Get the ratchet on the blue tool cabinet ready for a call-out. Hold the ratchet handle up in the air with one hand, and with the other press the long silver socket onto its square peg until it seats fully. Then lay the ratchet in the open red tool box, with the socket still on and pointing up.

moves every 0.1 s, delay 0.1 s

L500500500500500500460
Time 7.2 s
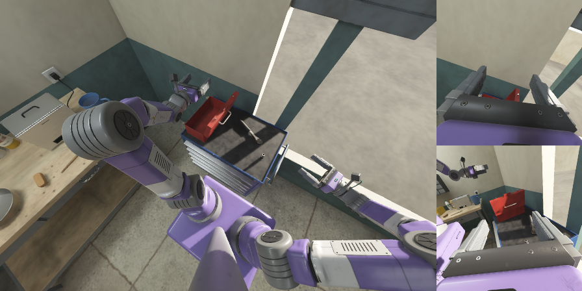C564 R599655303435507576576508564094e610589227 L480616391542507590590489458094e448560285

L504505499498503501460
L510512498495507503460
L520522498492512506500
L530533496488519510460
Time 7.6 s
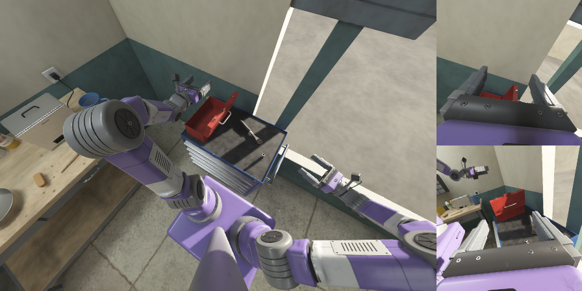C564 R599655303435507576576508564094e610589227 L483619391548512587588489453083e448560286

L536540494486523513469
L536542493487524514500
L536543492488525516500
L534543492489525517500
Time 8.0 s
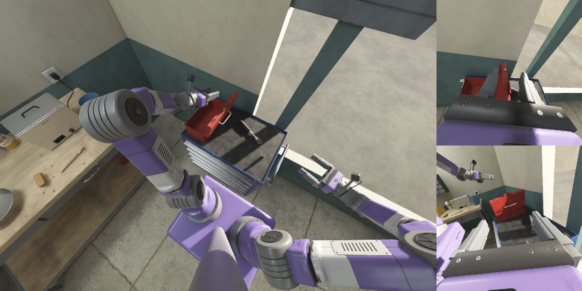C564 R599655303435507576576508564094e610589227 L497636388568538562569493428044e448563295

L534542492491524518500
L533542492492524519500
L532541492494525519500
L531541493496525520500
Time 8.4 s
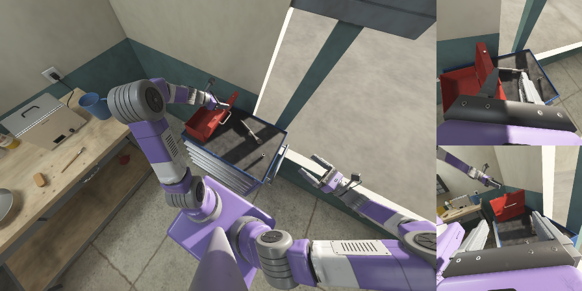C564 R599655303435507576576508564094e610589227 L512654385572563530541498409044e452569310

L531542493498525520500
L530541493500524520500
L529541494502524520500
L528540495504524520500
